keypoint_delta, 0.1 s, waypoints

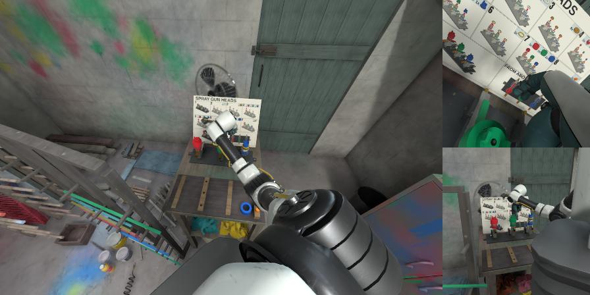R 28 572 634, 1 100 0, 20 0 98, 80, tips 6 -1 123, 24 95 126, 7 94 125, -10 40 66, -22 39 59. Base. Head -40 45. Camera 1538, 0 71 70, 100 0 0

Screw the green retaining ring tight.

R483501488497499491501500506t509493500i500501499m500500501r500500499l500500500 B500500500 E503500
